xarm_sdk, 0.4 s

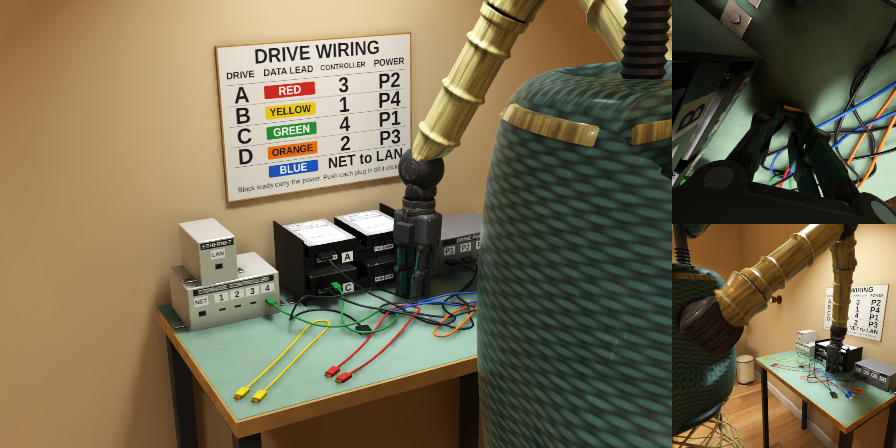R 685 -183 27, -3 11 -99, -96 -28 0, 23. Base. Camera -493 692 619, 82 -49 -30, -52 -85 -3
arm.set_servo_cartesian([685.3, -182.7, 26.5, 180.0, 6.3, -74.0])
arm.set_gripper_position(172)
base.move(0.0, 0.0, 0.0)

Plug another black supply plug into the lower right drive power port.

arm.set_servo_cartesian([685.2, -182.8, 27.4, 180.0, 6.3, -74.0])
arm.set_gripper_position(101)
